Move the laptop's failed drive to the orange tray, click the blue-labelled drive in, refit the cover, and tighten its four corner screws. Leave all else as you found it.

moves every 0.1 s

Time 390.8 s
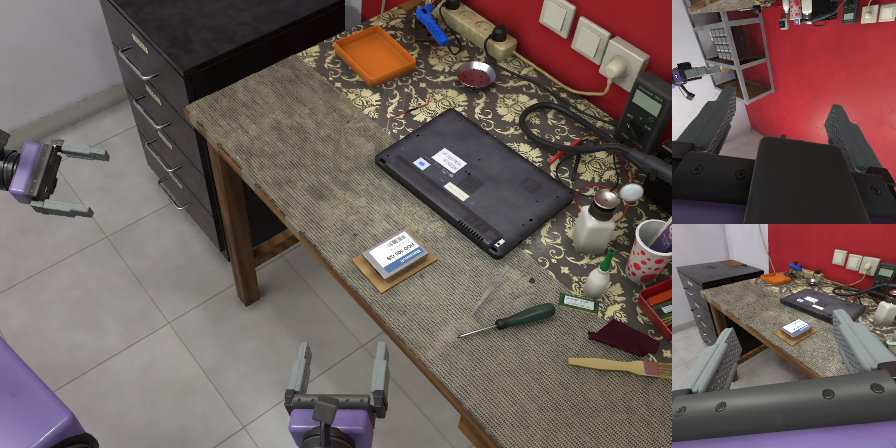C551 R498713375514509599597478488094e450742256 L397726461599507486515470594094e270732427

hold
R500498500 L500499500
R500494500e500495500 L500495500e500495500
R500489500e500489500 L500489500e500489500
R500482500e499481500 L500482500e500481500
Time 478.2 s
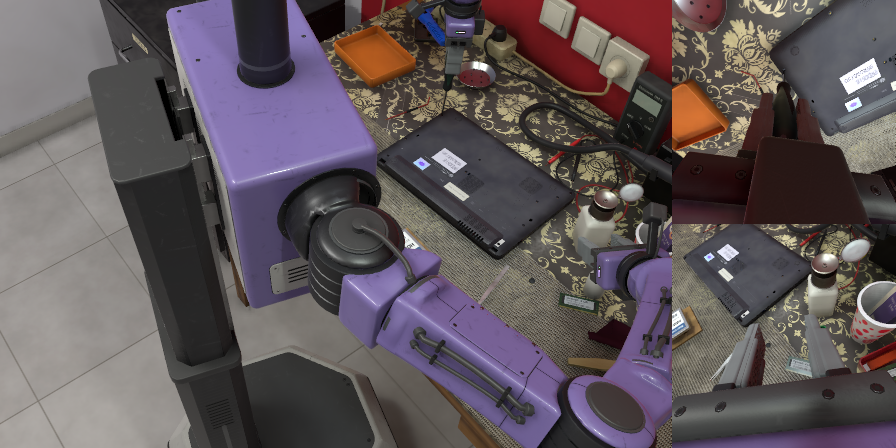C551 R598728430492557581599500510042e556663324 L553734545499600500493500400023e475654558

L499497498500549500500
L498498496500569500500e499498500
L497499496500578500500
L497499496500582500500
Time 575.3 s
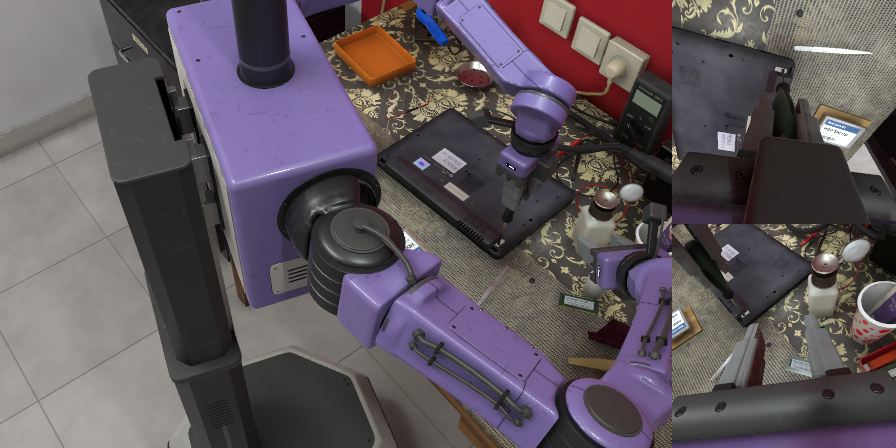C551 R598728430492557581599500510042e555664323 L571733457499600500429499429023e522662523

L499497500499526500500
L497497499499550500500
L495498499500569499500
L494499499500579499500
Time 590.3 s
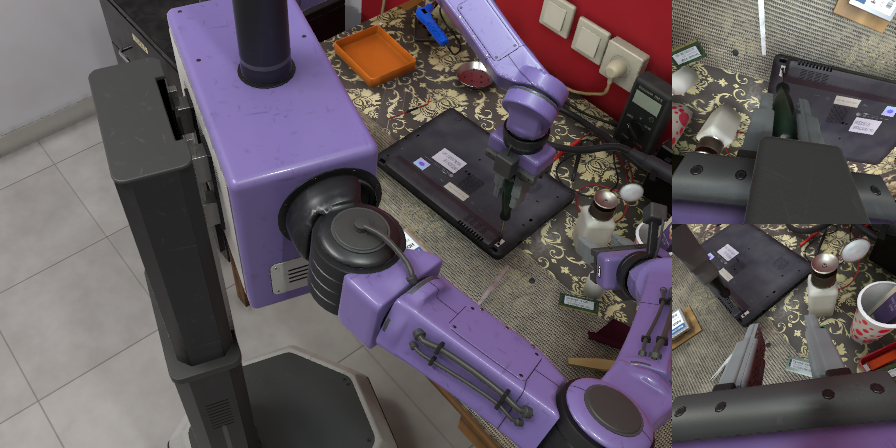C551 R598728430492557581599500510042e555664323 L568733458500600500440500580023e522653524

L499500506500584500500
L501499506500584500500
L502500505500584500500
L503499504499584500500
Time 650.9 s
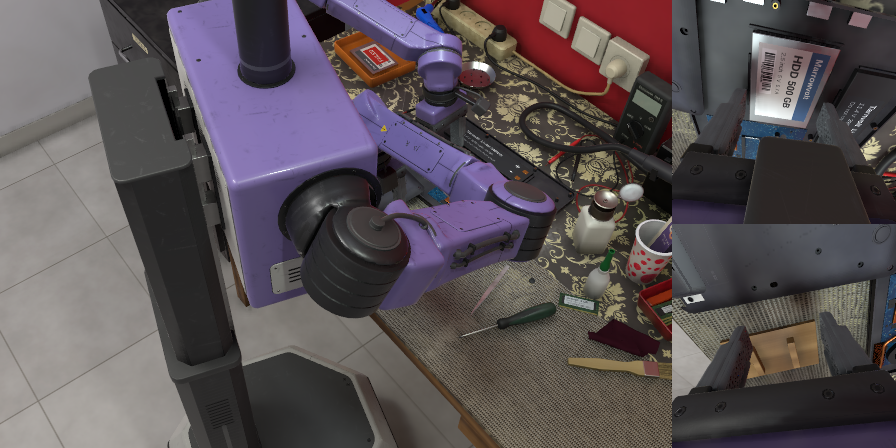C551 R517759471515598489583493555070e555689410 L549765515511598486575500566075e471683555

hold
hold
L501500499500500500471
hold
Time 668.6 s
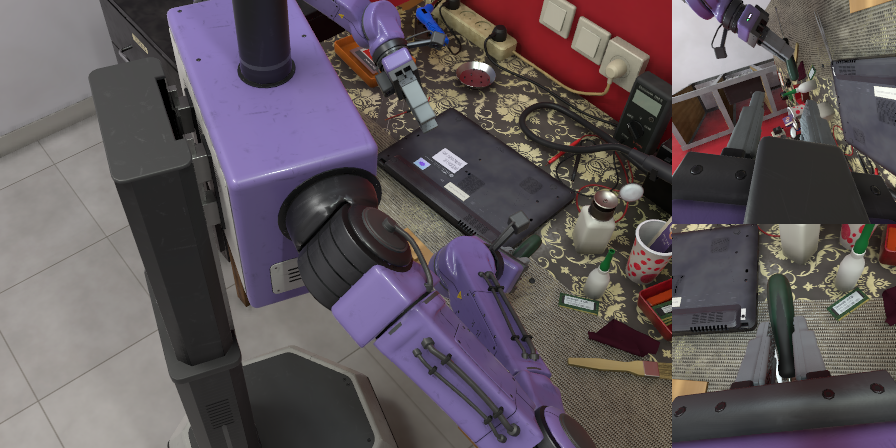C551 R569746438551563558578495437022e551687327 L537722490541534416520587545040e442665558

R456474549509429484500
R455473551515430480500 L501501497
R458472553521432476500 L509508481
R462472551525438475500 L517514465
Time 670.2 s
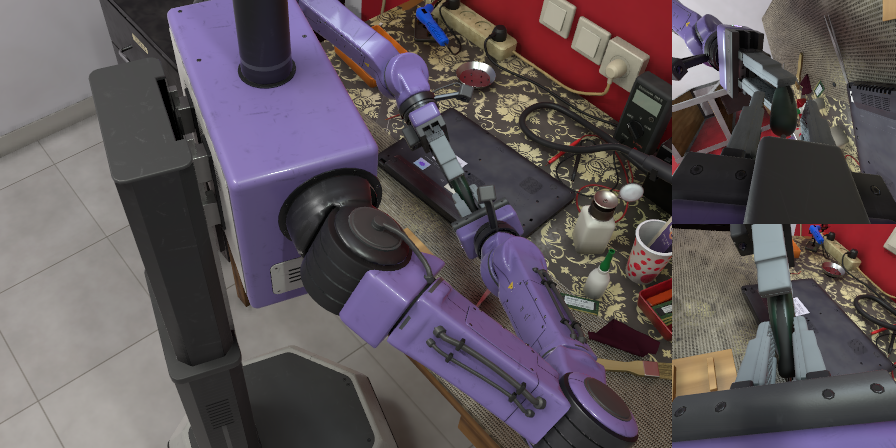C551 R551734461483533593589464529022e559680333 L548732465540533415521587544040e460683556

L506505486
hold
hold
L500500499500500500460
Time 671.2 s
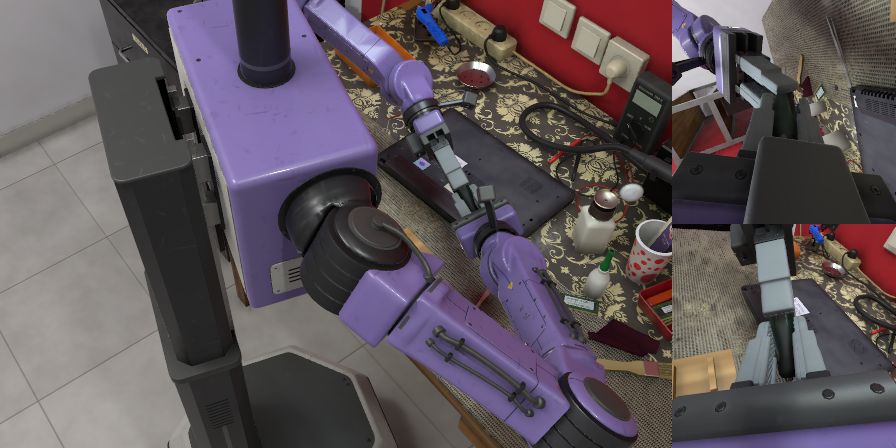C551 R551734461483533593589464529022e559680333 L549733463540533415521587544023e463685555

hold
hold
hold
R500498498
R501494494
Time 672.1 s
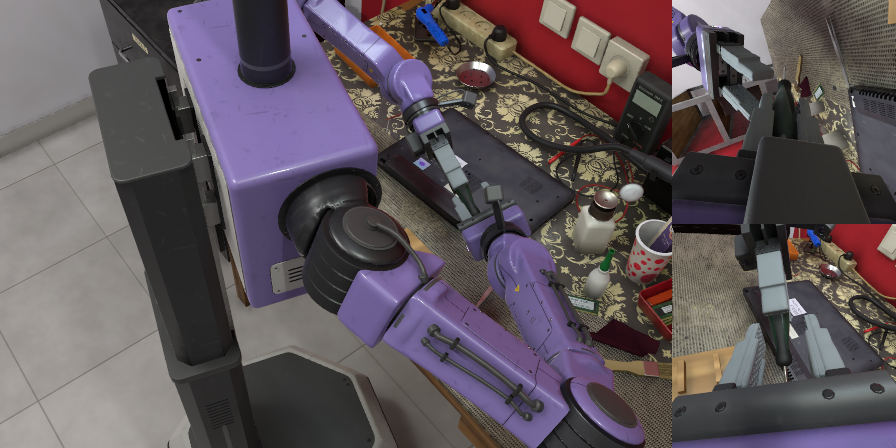C551 R553728454483533593589465528042e558674329 L549733464540535415518588545023e462685555

R547482459491506509500 L478485545511486535500
R563492459487508512500 L473482555514481543500
R573501461485510514500 L472483557516476546500
R580506462484512515500 L473485557517473545500
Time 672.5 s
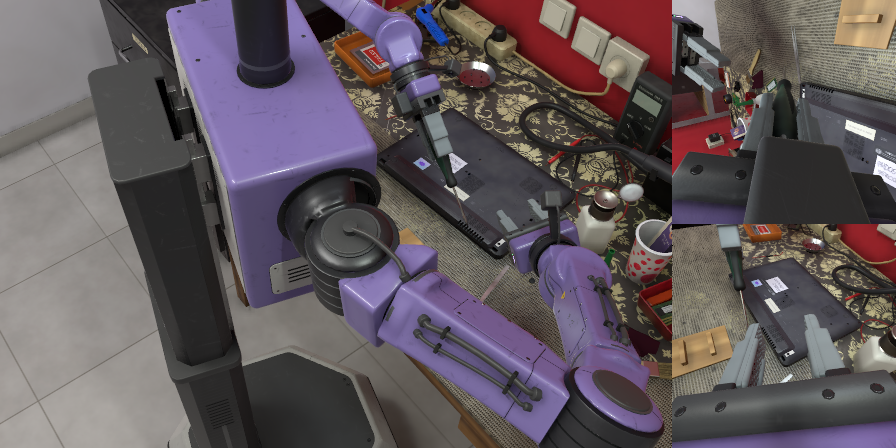C551 R571725442486543589595480524042e556660324 L540727479534562429472579555023e455669559

R582509462483513515500 L474488555519469543500
R583509462483514515500 L475490553520467540500
R570508468486513512500 L475493551522464538500
R547505479490509508500 L476495550523462535500
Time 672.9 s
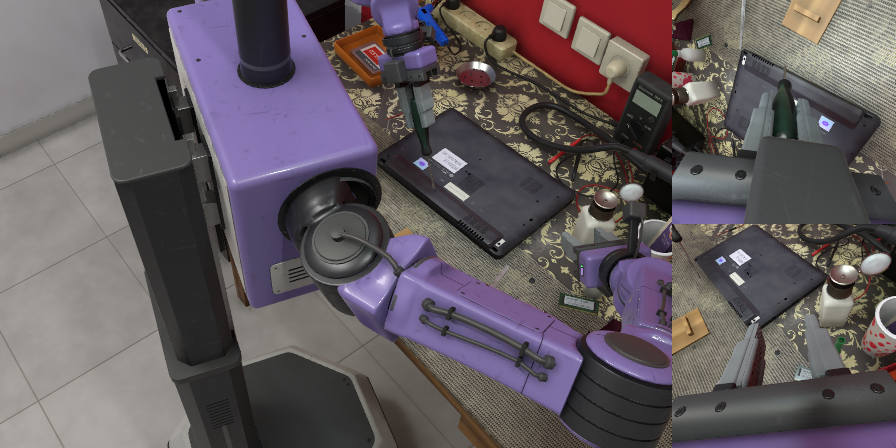C551 R594728431491555583599497513042e559650329 L533724495522586454426545550023e448662559

R524502489 L476498549525460532500
L476501547526459528500
L478504544526458524500
L480509538524457519500
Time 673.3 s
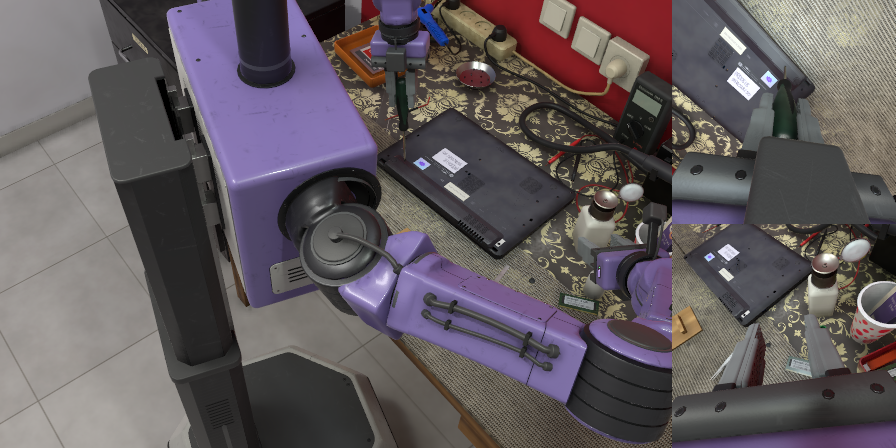C551 R598728430492558581599500510042e560648331 L525725509507599484402510519023e449661559

L485510529519464514500
L491507518513476508500
hold
L498501503503495502500
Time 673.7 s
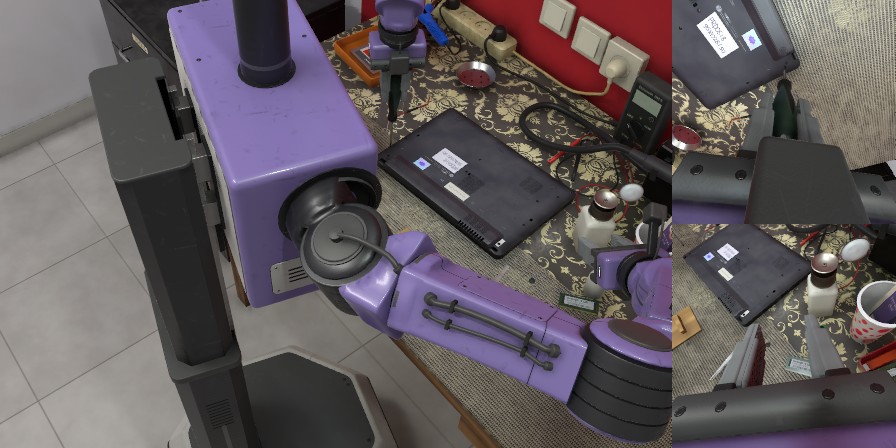C551 R598728430492558581599500510042e560648331 L523727515500600499400500494023e452661560

hold
hold
hold
L500506500e500505499
L499512499
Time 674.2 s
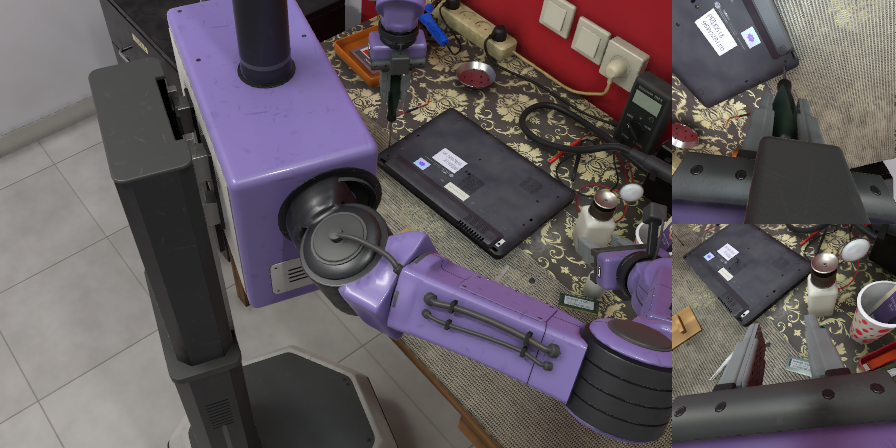C551 R598728430492558581599500510042e560648331 L522728515499600500400499493023e452661560

L499515499
L499513500
L500510500
L500507500
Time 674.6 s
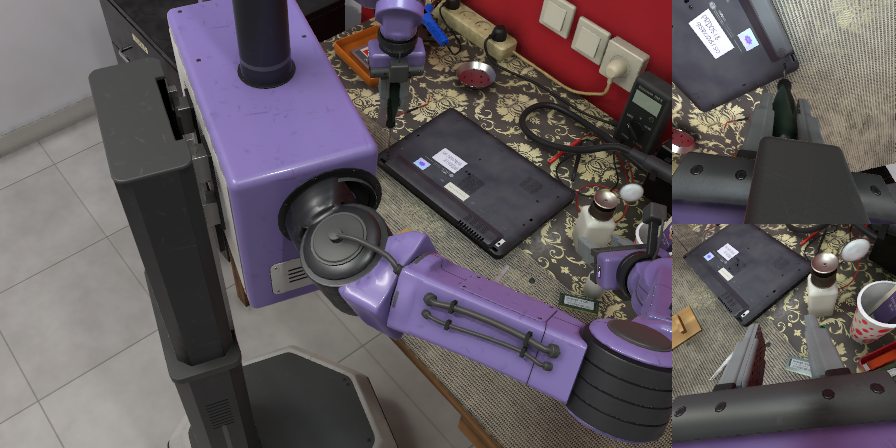C551 R598728430492558581599500510042e560648331 L522732515499600500400499493023e453663560

L500506500
L500505500
L499504500
hold
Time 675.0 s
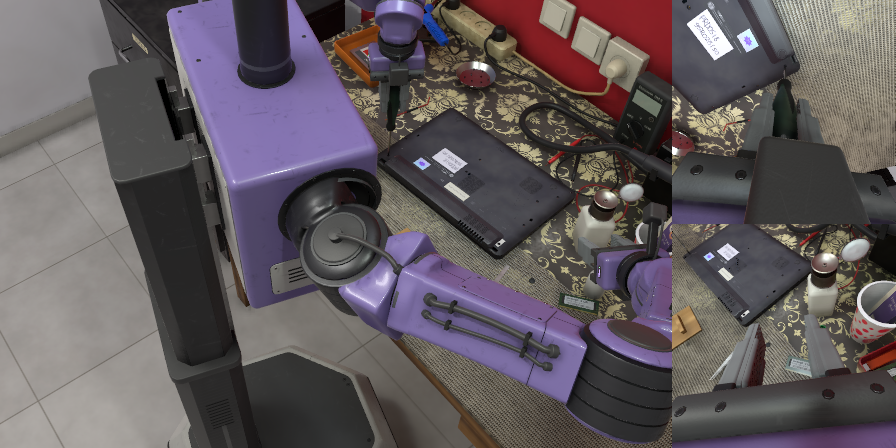C551 R598728430492558581599500510042e560648331 L522733515499600500400499493023e453663560

hold
hold
L500502500
L500502500500504500500
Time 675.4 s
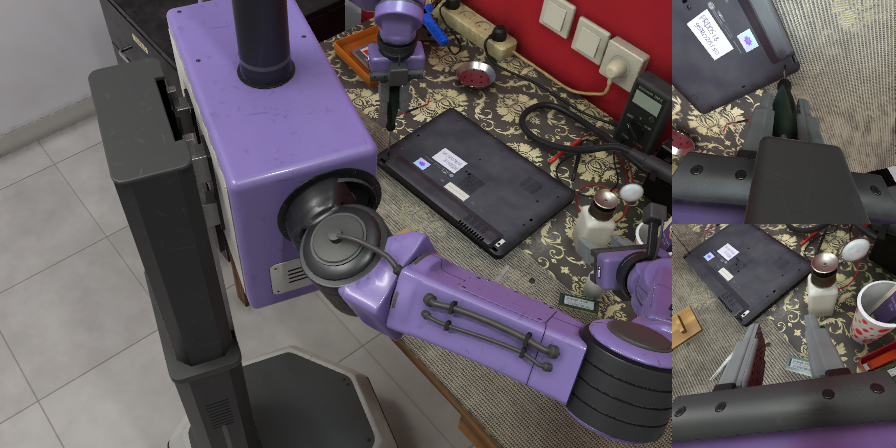C551 R598728430492558581599500510042e560648331 L522733515500600500400500493023e453663560

L500502500500524500500
L500502500499548500500
L500502499499568500500
L500502499499578500500
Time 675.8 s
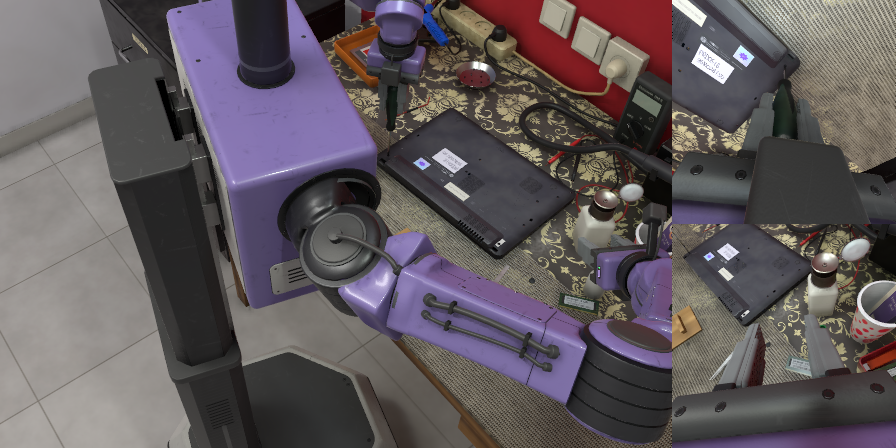C551 R598728430492558581599500510042e560648331 L522733515499600500408500539023e453663560

L500502499499582500500
L500502499499575500500
L500502500499535500500
L500502500500487500500
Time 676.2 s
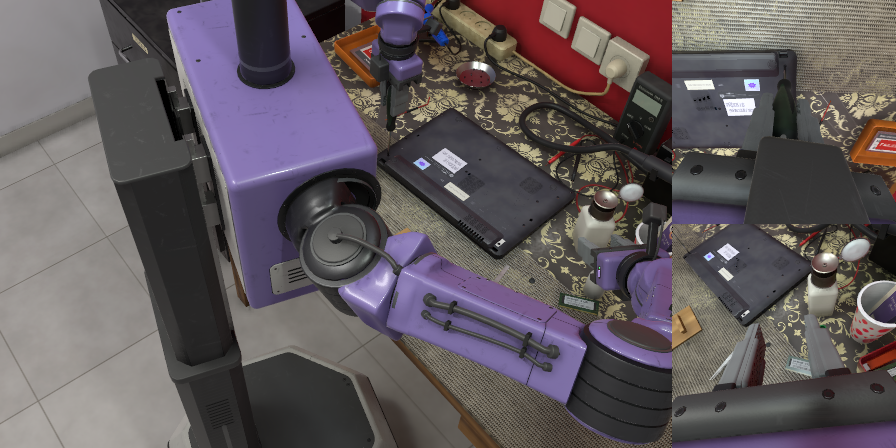C551 R598728430492558581599500510042e560648331 L522733514499600500451500587023e454662560

L500502500500447500500
L500502501500427500500e497504499
L499502501500419500500
L499502501500417500500
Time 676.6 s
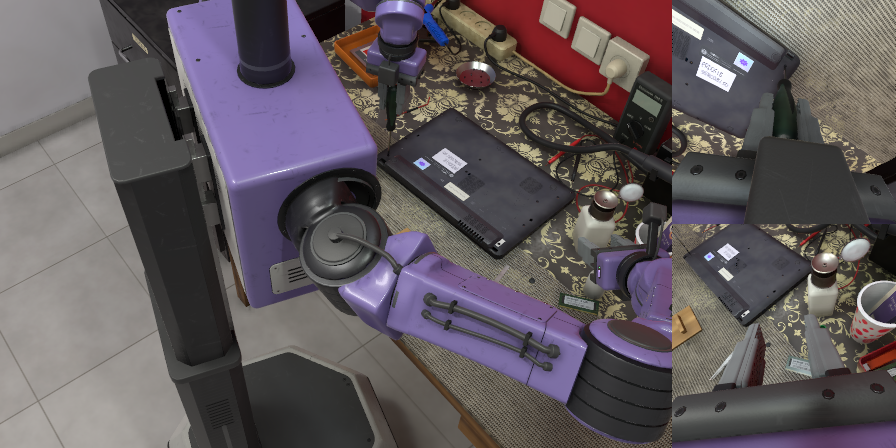C551 R598728430492558581599500510042e560648331 L522733515500600500405500532023e454663560

L499502500500416500500
L499502500500415500500
L499502500500415501500
L499503500500419500500
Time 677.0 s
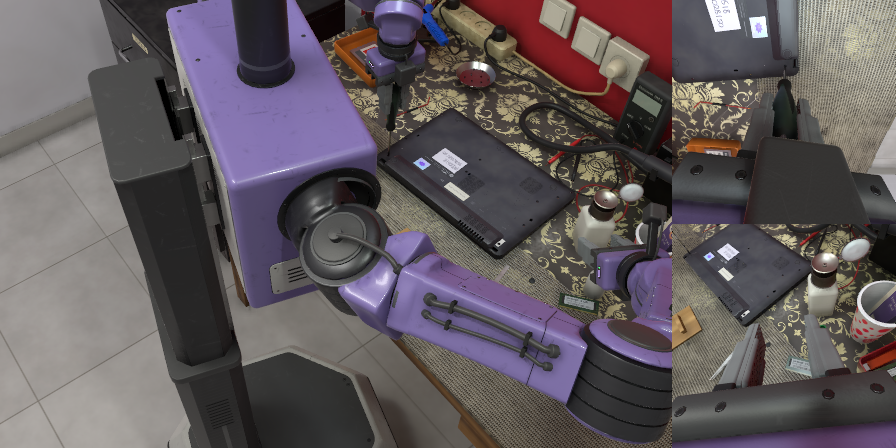C551 R598728430492558581599500510042e560648331 L522733515500600500415500447023e453663560

L499503500500440500500
L499503500499464500500
hold
hold
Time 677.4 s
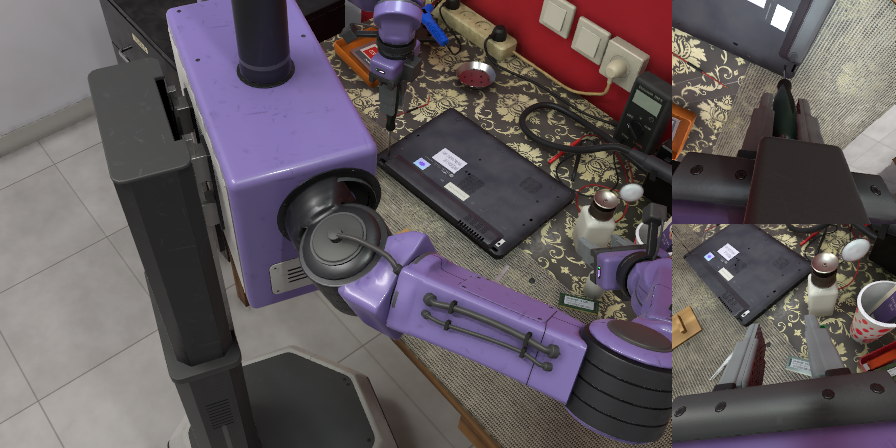C551 R598728430492558581599500510042e560648331 L522733515500600500444500417023e453663560

hold
hold
L500501500
L500500500
L499499501
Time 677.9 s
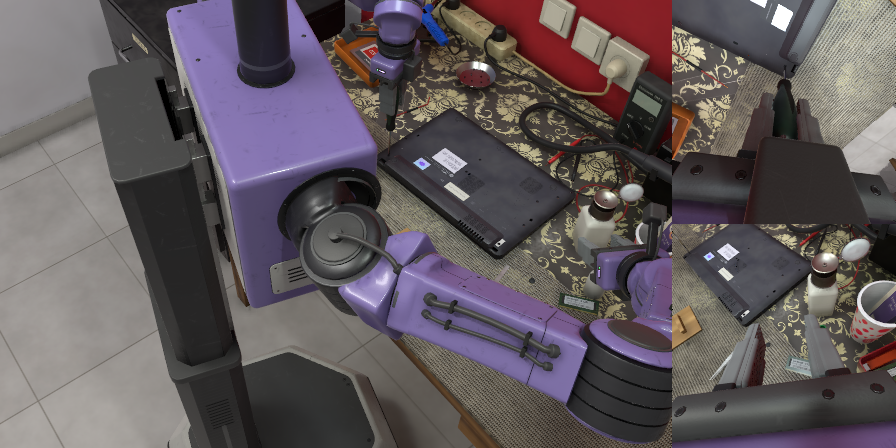C551 R598728430492558581599500510042e560648331 L522733515500600500445500417023e452663560

L498499502
L496499503
L497496505500501500500
L506485512500508500500
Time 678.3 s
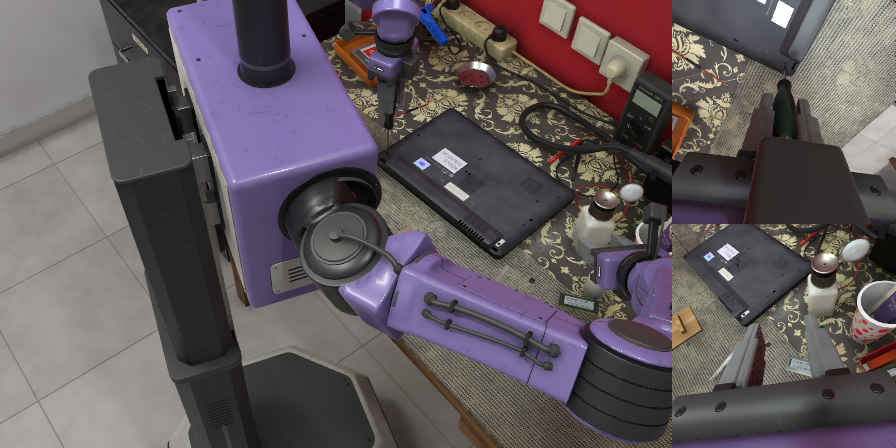C551 R598728430492558581599500510042e560648331 L521733516500600499444499417023e451663559

L518474520500515500500
L534475532500520500500e516500500
L547484541501523500500
L555494548500524500500
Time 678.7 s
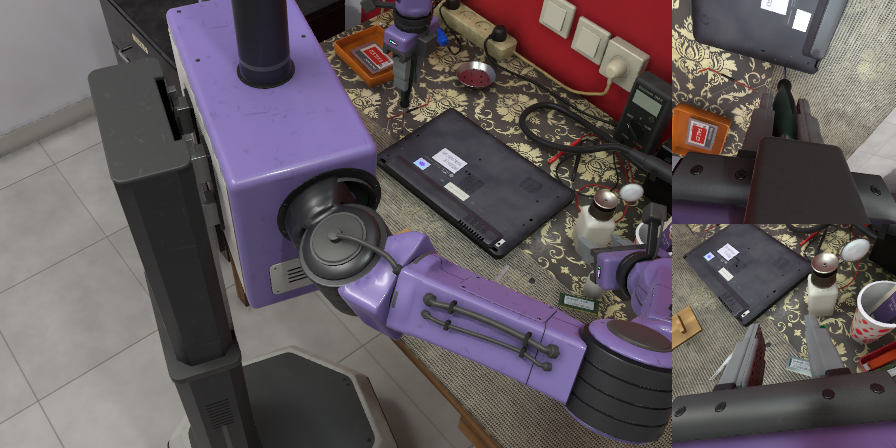C551 R598728430492558581599500510042e560648331 L531726526499600499428499430023e454662560

L559500551500525500500
L558504552500525500500
L554507548501523499500
L539506535501517499500
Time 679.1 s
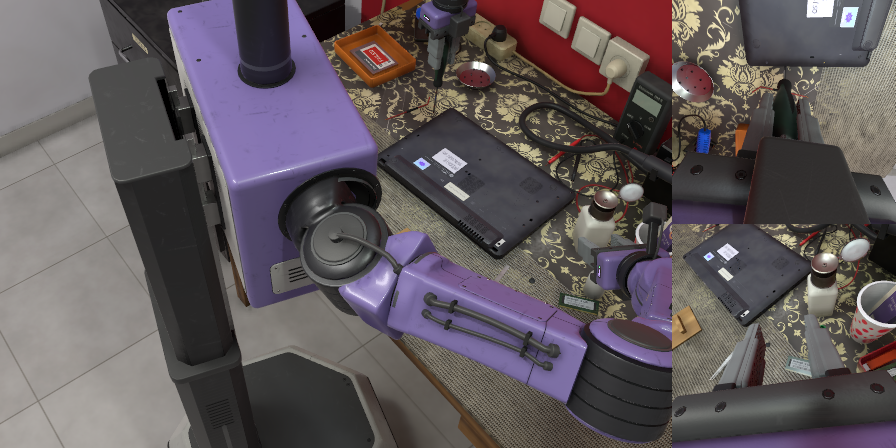C551 R598728430492558581599500510042e560648331 L548727541498600499413498451023e466663560

L523504520
hold
hold
hold
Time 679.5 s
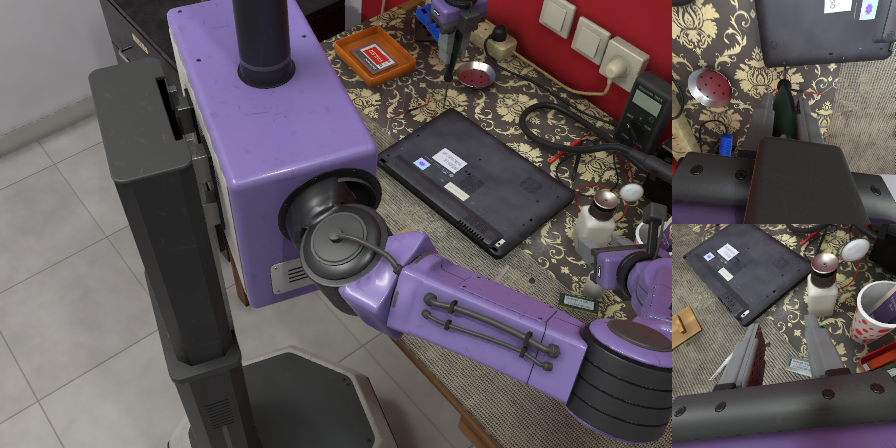C551 R598728430492558581599500510042e560648331 L552728544499600499410499456023e471663559

hold
L500506501
L499511502
L499514502
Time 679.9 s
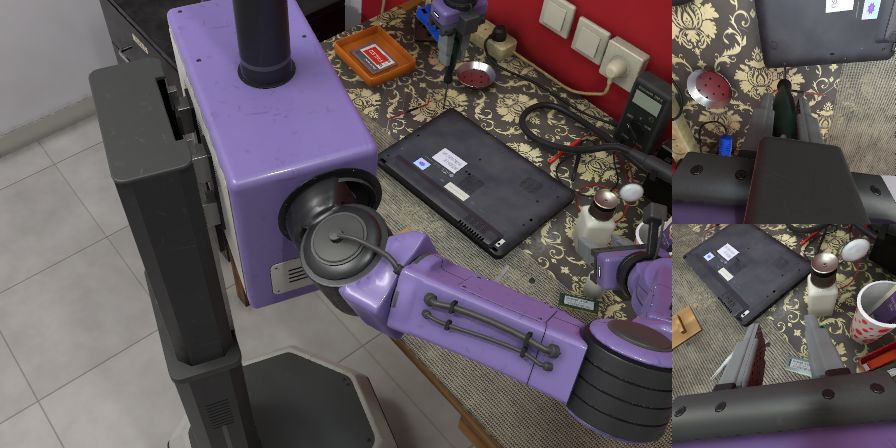C551 R598728430492558581599500510042e560648331 L552730545499600499410499456023e471663559

L499513501
L500510501500500499500
L500508500
L500506500
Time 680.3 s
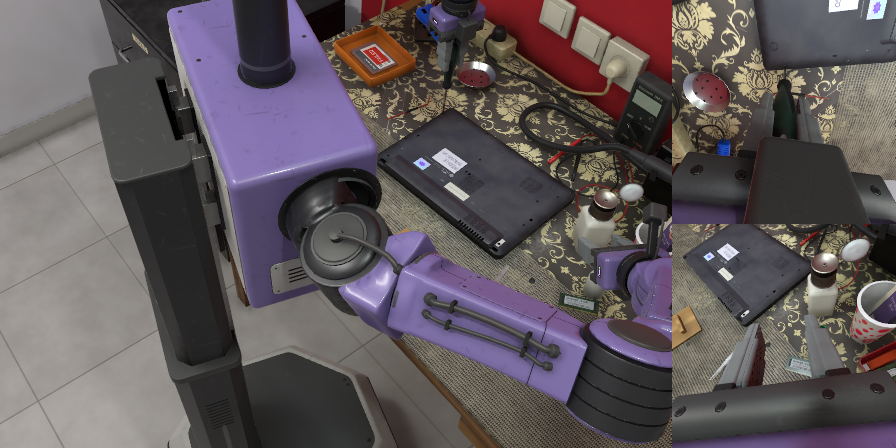C551 R598728430492558581599500510042e560648331 L552733545500600499410499456023e471665559

L500505500
hold
hold
hold
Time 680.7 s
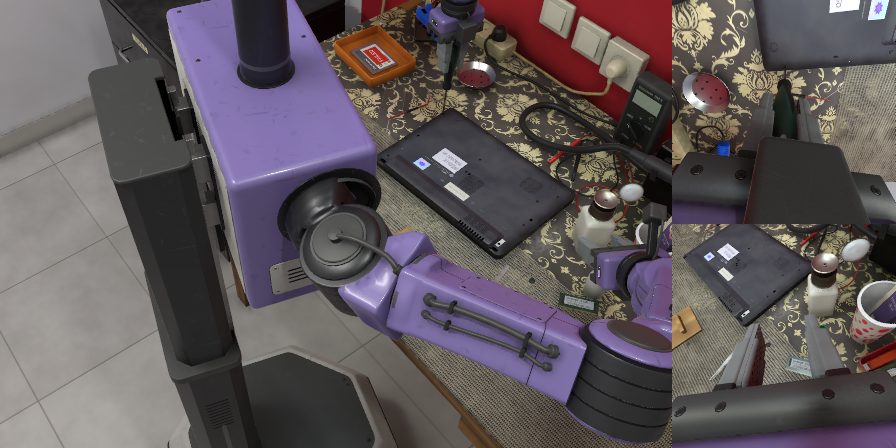C551 R598728430492558581599500510042e560648331 L552734545500600499410500456023e471665559

hold
L500502500500504500500
L500502500500525500500
L500502500500549500500
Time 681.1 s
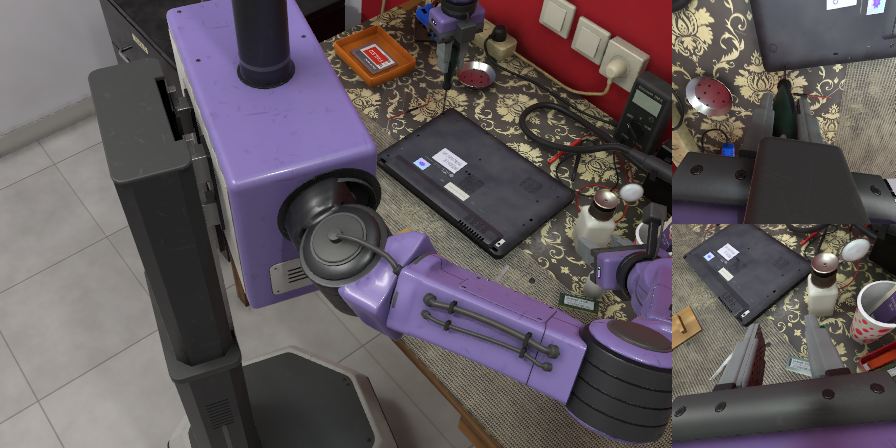C551 R598728430492558581599500510042e560648331 L552734545500600500406500466023e471665559

L500502500500568500500e501497500
L500502500500578500500
L500502500500582500500
L500502500500575500500
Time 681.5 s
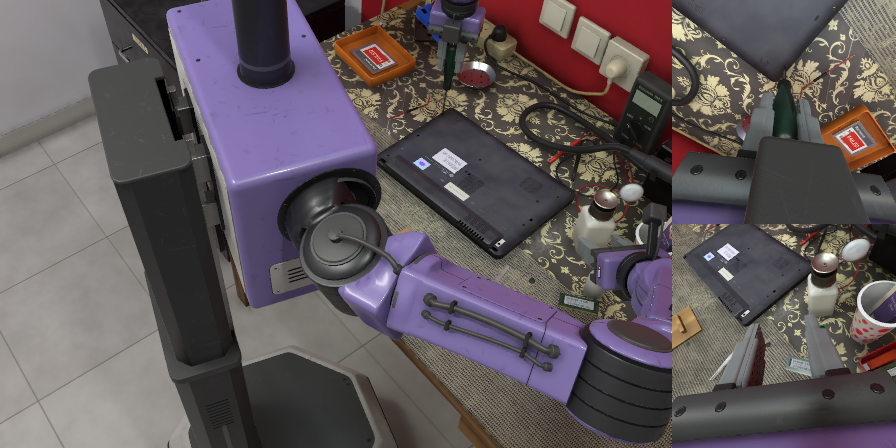C551 R598728430492558581599500510042e560648331 L552734545499600499410500544023e471663559

L500502500500534500500
L500502501500486500500
L500502501501447500500e497506500
L500502501500427500500
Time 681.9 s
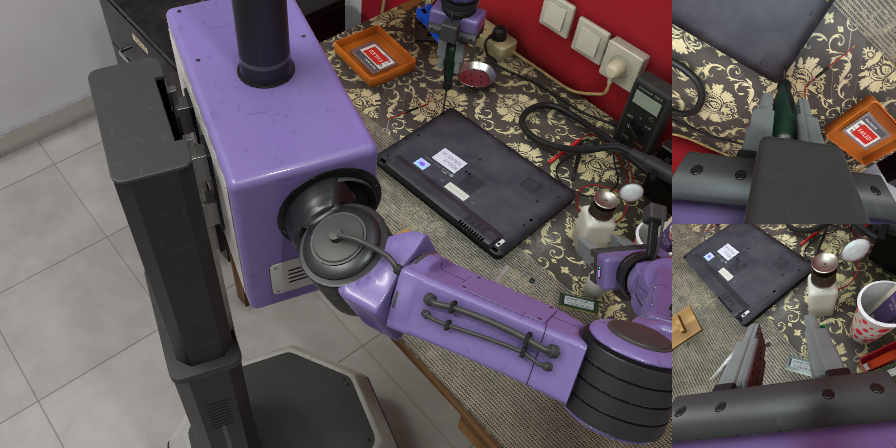C551 R598728430492558581599500510042e560648331 L552734545499600500407500537023e472663559

L499502501500419500500
L499502501500417500500
L499502501500416500500
L499502500500416500500
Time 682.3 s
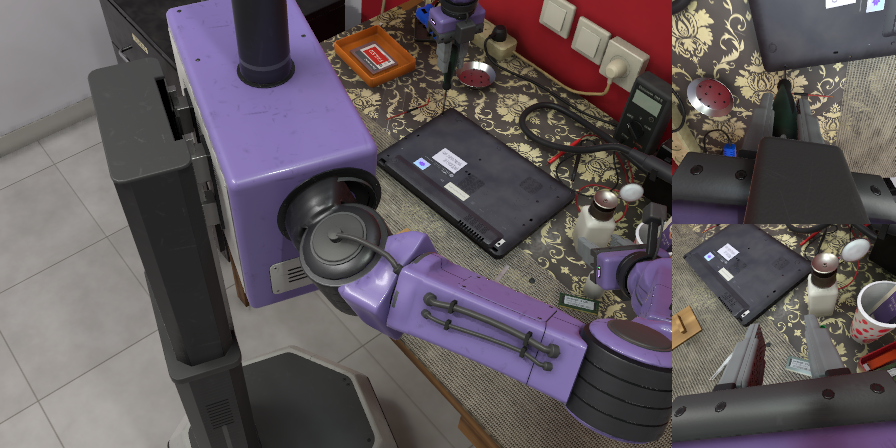C551 R598728430492558581599500510042e560648331 L552734545500600500412500453023e471665559

L499502500500415500500e499510499
L499502500500419500500
L499502500499440500500
L499502500499464500500
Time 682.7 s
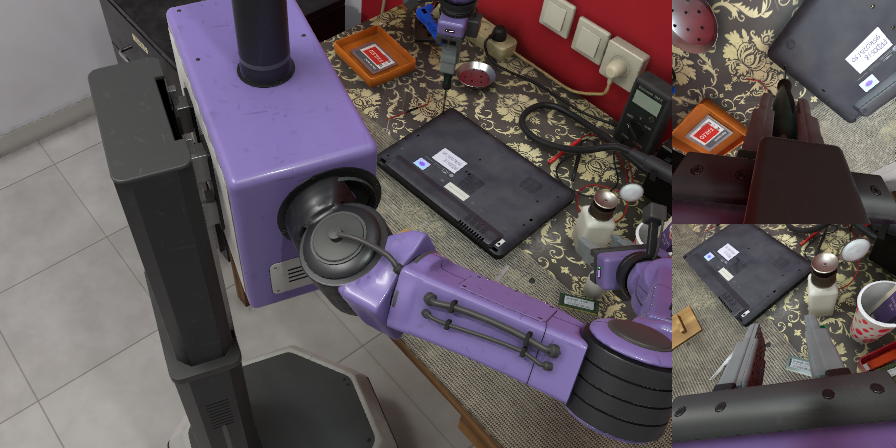C551 R598728430492558581599500510042e560648331 L552734545500600500471500404023e470667559

hold
hold
hold
hold
hold
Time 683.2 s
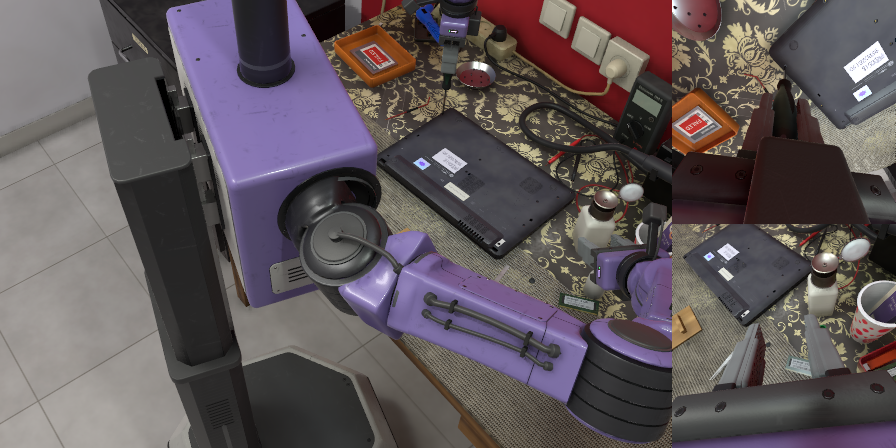C551 R598728430492558581599500510042e560648331 L552734545500600500479500402023e470667559

L500501499
L500499500
L499499501
L498499502
L497499504
L497496503500501500500
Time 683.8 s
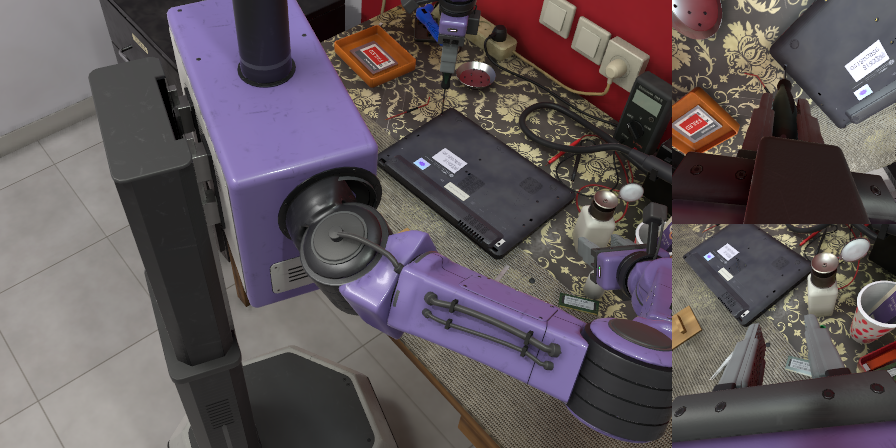C551 R598728430492558581599500510042e560648331 L551734546500600499479499402023e469667559

L506484494500508500500
L518473482500515500500
L534474466500521500500
L547482454500524500500
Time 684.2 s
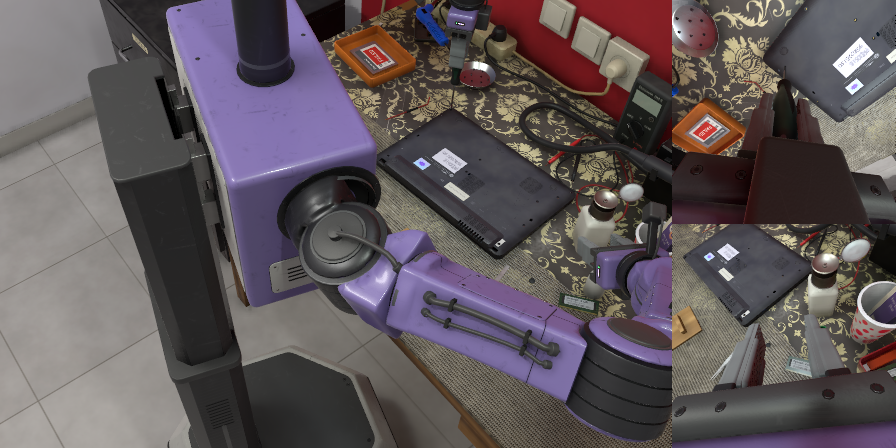C551 R598728430492558581599500510042e560648331 L557727540500600499465499406023e473666558

L555492447500525500500
L558497443500525500500
L558499442500525500500
L558499442500525499500
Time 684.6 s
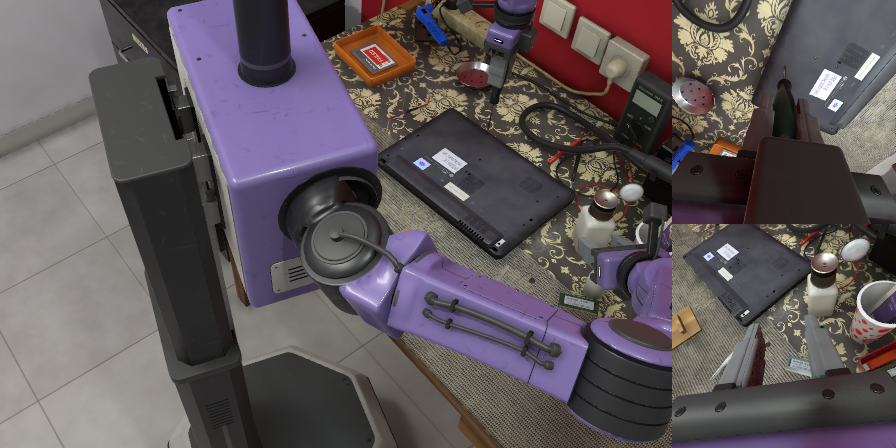C551 R598728430492558581599500510042e560648331 L575726523499600499441498419023e493666551

L558500442500525499500
L559499441500525499500
L559500441500526499500
L559500441500526499500
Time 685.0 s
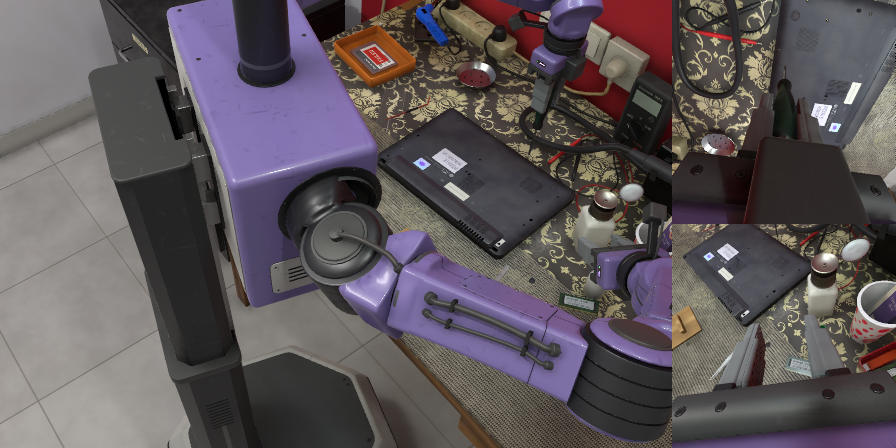C551 R598728430492558581599500510042e560648331 L593726506498600499422498438023e513665536

L558503443500526498500
L554505447500524498500
L538505461500518498500
L522503477
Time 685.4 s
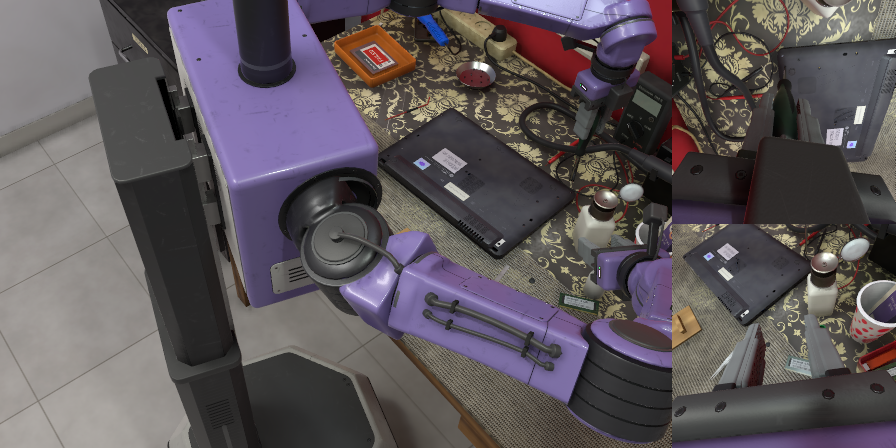C551 R598728430492558581599500510042e560648331 L607727491498600499410498457023e527665513

hold
hold
hold
hold
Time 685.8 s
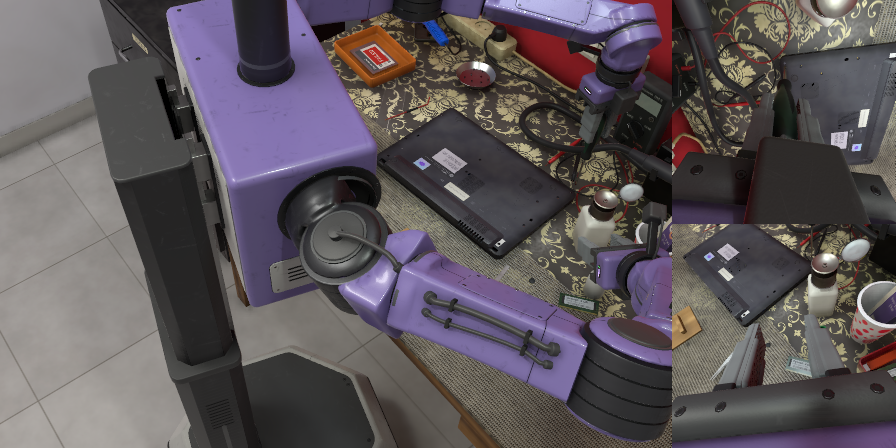C551 R598728430492558581599500510042e560648331 L609728489500600499408500460023e528665509

L500507500
L500513502
L499516502
L499514502
